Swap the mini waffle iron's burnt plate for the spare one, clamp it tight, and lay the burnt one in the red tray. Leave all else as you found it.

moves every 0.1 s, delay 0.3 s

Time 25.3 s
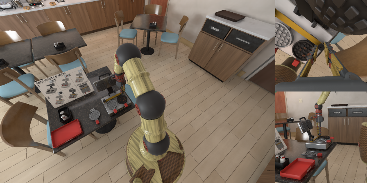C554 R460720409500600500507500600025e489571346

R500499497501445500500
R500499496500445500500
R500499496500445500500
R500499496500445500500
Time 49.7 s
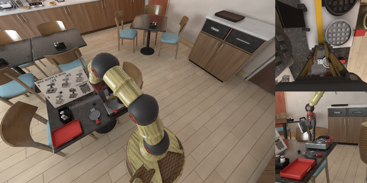C554 R418720383500600499562499422024e468572332

R503498500501446501510
R503498500501450501500
R502498500501458500500
R502498500501475500500
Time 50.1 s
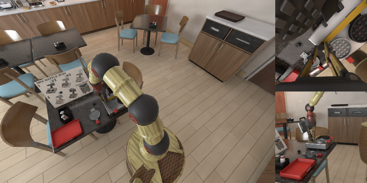C554 R418720383500600499600500503024e468572332

hold
hold
R502498501500500500500
hold
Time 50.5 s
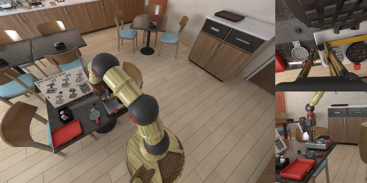C554 R418720382500600500591500542024e468572331

hold
hold
hold
hold
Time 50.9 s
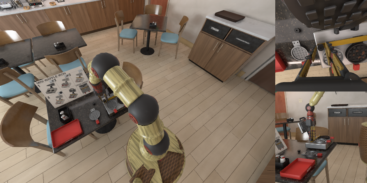C554 R418720383500600500591500542035e467572332

R501499499500518500500
R502499499500537500500
R502498500500547500500
R501498500500552500500
R501498500500555500500
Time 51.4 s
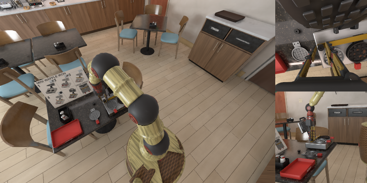C554 R418720383500600500597500524034e467572331

R501499500499555501500
R501498500499555501500
R502498500500555500500
R501498499500554500500
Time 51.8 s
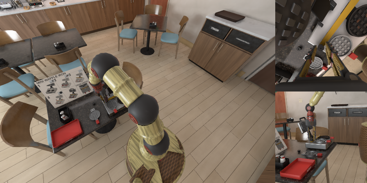C554 R418720383500600500585500448034e467572332

R501499499499554500500
R501499500499555500500
R501498500499555500500
R501498500500554500500
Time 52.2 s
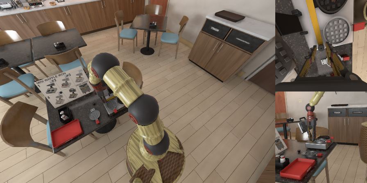C554 R418720383500600500529500404034e467572331

R502498500500555500500
R502498499500555500500
R501498500499555501500
R501499500499554501500
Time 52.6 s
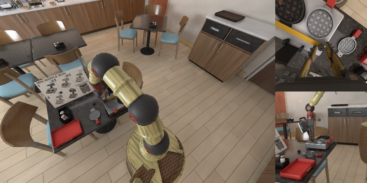C554 R418720383500600500440500420034e467572331

R501499500499554500500
R501499499500555500500
R501498500500555500500
R502498500499555500500
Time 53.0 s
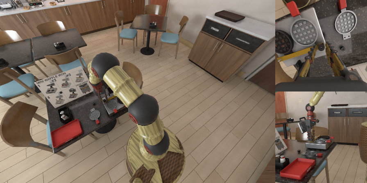C554 R418720383500600500400500491034e467572332

R502498500499555500500
R501498500500554500500
R501498500500554500500
R501498499500555501500
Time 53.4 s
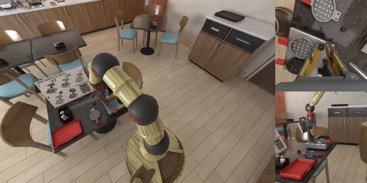C554 R418720383500600499427501568034e467572332

R501499499500554501482
R501498500500549500500
R501499500499542500500
R501499500500525500500
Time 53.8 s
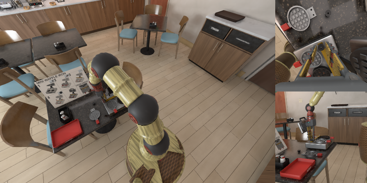C554 R418720383500600500501500600034e468572331

R502498500500505500500
R501498499500483500500
R501498499500465500500
R502498500501453500500
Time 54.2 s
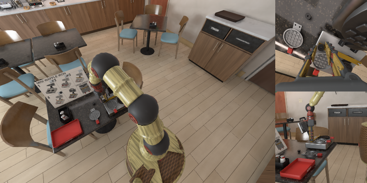C554 R418720383500600500548500588031e467572331

R502498500501448500500
R501498500501446500500
R501498500500445500500
R501498500500445500500
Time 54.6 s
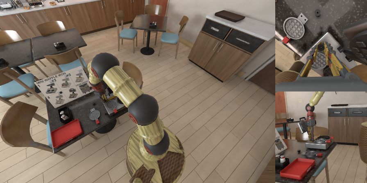C554 R418720382500600500494500600025e467572331

R501498500501445500500
R501498499501445500500
R501498499500445500500
R502498499500446500500
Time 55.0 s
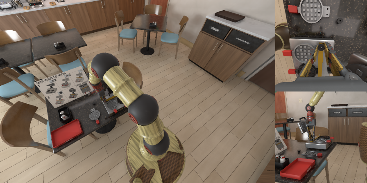C554 R418720383500600500422500563024e467572331

R502498499500446500500
R502498499500445500500
R502498499500445500500
R502498499500445500500
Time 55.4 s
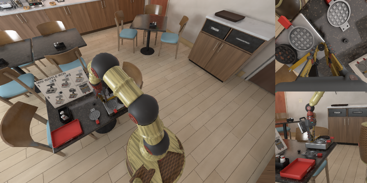C554 R418720383500600500401500485024e468572331

R502498499500445500500
R502498499501445500500
R503498499501445500500
R503498499501446500500
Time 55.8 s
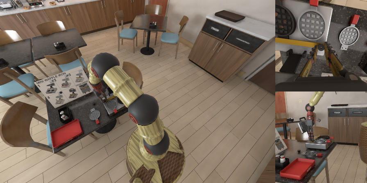C554 R418720383500600500445500416024e468572331

R503498499501446499500
R503498499501445499500
R503498499501445500500
R503498499501445500500
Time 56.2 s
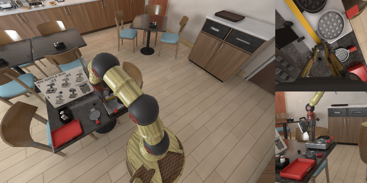C554 R418720382500600500524500403024e468572331

R503498500501445500500
R503498500501445500500
R503498500501446500510
R503498500501451500500
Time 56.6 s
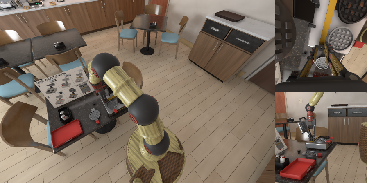C554 R418720382500600500588500453024e468572331

R503498500501458500500
R502498500501475500500
hold
R501499500500499500500
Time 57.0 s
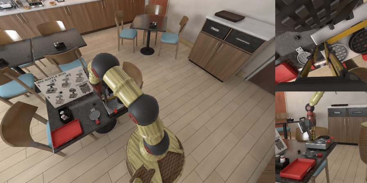C554 R418720382500600500596500528026e468572331

R501499500
hold
hold
hold
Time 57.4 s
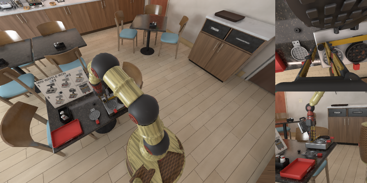C554 R418720383500600500591500542035e467572331

R501498500500518501500
R501498500500537501500
R502498500499547500500
R502499500499552500500
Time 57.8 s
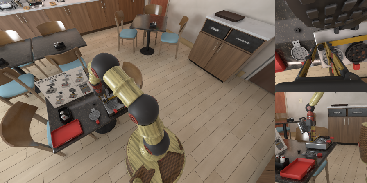C554 R418720383500600500595500532035e468572331

R501499500500554500500
R501498499500555500500
R501498499499555500500
R501498500499555500500
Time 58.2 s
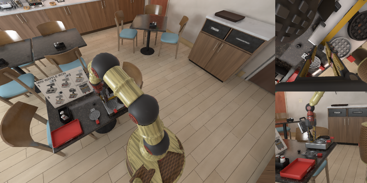C554 R418720383500600500591500458035e467572331

R501499501500555500500
R501498500500554500500
R502498499499554500500
R501498500499555500500
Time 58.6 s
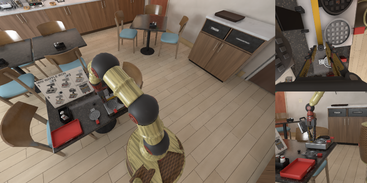C554 R418720383500600500529500404035e467572331

R501499500500555500500
R501499500500555500500
R502498500500555501500
R502498500500555501500
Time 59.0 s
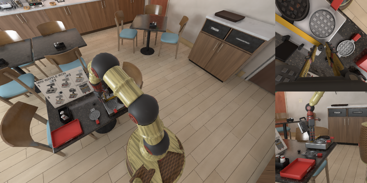C554 R418720383500600500449500414035e467572331

R501498499499554500500
R501498499499554500500
R501498500499555500500
R501499500500555500500
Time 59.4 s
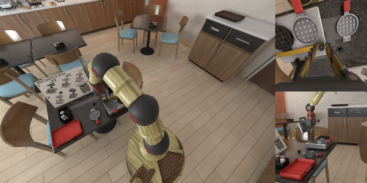C554 R418720383500600500402500480035e467572331

R501499500500555500500
R501498499500554501500
R501498500500554501500
R502498500499555500500
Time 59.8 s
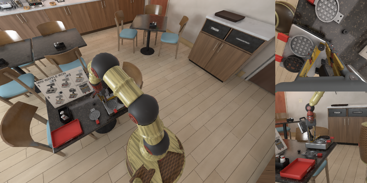C554 R418720383501600500420500560035e467572331

R502499500499555500500
R501498500500554500482
R501498499500549500500
R501498499500542501500
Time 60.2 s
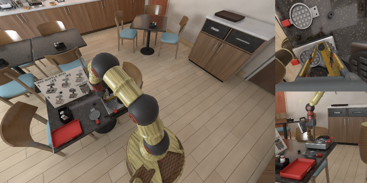C554 R418720383500600500480500598035e467572332

R501499500500525501500
R501498500500505500500
R501498500500483500500
R501498500500465500500
